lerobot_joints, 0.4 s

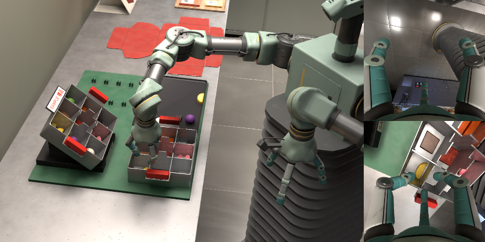R joints 98 31 -107 76 -116 107 49, 566 -244 114, -11 -14 -98, -78 63 0, 44, tips 0 -30 146, 26 15 147, -26 15 147. L joints 116 48 -90 112 -111 126 -69, 419 235 310, 0 0 -100, 0 -100 0, 142, tips 0 82 147, 71 -41 147, -71 -41 147. Torso joints 402. Base. Camera 1261 944 1259, -46 -66 -59, -84 54 4
{"right_j1.pos": 97.5, "right_j2.pos": 30.8, "right_j3.pos": -107.4, "right_j4.pos": 76.2, "right_j5.pos": -115.9, "right_j6.pos": 107.1, "right_j7.pos": 48.7, "right_grip.pos": 31, "right_thumb_x.pos": 0.0, "right_thumb_y.pos": -30.2, "right_thumb_z.pos": 146.3, "right_index_x.pos": 25.7, "right_index_y.pos": 14.9, "right_index_z.pos": 146.6, "right_middle_x.pos": -25.8, "right_middle_y.pos": 14.6, "right_middle_z.pos": 146.8, "left_j1.pos": 116.1, "left_j2.pos": 48.5, "left_j3.pos": -89.9, "left_j4.pos": 112.2, "left_j5.pos": -111.2, "left_j6.pos": 126.4, "left_j7.pos": -68.6, "left_grip.pos": 100, "left_thumb_x.pos": 0.0, "left_thumb_y.pos": 82.0, "left_thumb_z.pos": 146.6, "left_index_x.pos": 71.1, "left_index_y.pos": -41.1, "left_index_z.pos": 146.5, "left_middle_x.pos": -71.1, "left_middle_y.pos": -41.0, "left_middle_z.pos": 146.5, "t1.pos": 401.8, "forward.pos": 0.0, "left.pos": 0.0, "turn_left.pos": 0.0}

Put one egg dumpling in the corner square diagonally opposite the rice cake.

{"right_j1.pos": 95.8, "right_j2.pos": 35.8, "right_j3.pos": -101.0, "right_j4.pos": 82.2, "right_j5.pos": -115.5, "right_j6.pos": 100.0, "right_j7.pos": 53.9, "right_grip.pos": 31, "right_thumb_x.pos": 0.0, "right_thumb_y.pos": -30.0, "right_thumb_z.pos": 146.3, "right_index_x.pos": 26.0, "right_index_y.pos": 14.9, "right_index_z.pos": 146.6, "right_middle_x.pos": -25.6, "right_middle_y.pos": 14.9, "right_middle_z.pos": 146.9, "left_j1.pos": 116.1, "left_j2.pos": 48.5, "left_j3.pos": -90.0, "left_j4.pos": 112.1, "left_j5.pos": -111.2, "left_j6.pos": 126.4, "left_j7.pos": -68.6, "left_grip.pos": 100, "left_thumb_x.pos": 0.0, "left_thumb_y.pos": 82.0, "left_thumb_z.pos": 146.6, "left_index_x.pos": 71.1, "left_index_y.pos": -41.1, "left_index_z.pos": 146.5, "left_middle_x.pos": -71.1, "left_middle_y.pos": -41.0, "left_middle_z.pos": 146.5, "t1.pos": 401.8, "forward.pos": 0.0, "left.pos": 0.0, "turn_left.pos": 0.0}
